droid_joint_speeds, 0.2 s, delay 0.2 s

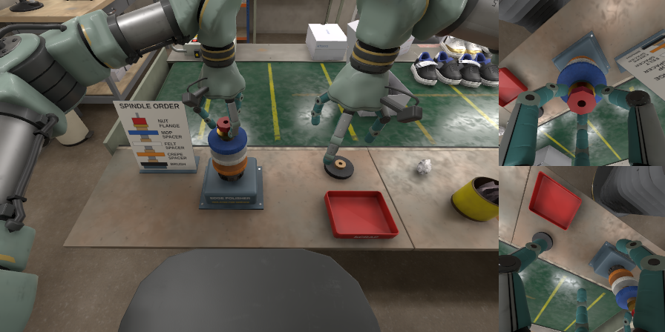R joints 105 41 -83 113 -117 125 120, 431 -183 1081, 0 0 -100, -1 100 0, 114, tips 0 -65 146, 56 33 146, -56 33 146. L joints 97 19 -80 90 -129 128 114, 509 55 1052, 0 0 -100, 5 100 0, 46, tips 0 31 146, 27 -16 146, -27 -15 146. Torso joints 354. Base. Head 0 50. Camera 104 -1 1384, 64 0 -77, 0 -100 0

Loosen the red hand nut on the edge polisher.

[0.00, 0.00, 0.00, 0.00, 0.00, 0.00, 0.00, 0.20, 0.000, 0.000, 0.000, 0.000, 0.000, 0.000, 0.000, 0.000, 0.000, 0.17, 0.01, -0.27, 0.01, 0.34, -0.32, -1.96, 0.65, 0.000, 0.000, 0.000, 0.000, 0.000, 0.000, 0.000, 0.000, 0.000, 0.000, 0.000, 0.000, 0.00, 0.00, 0.00]
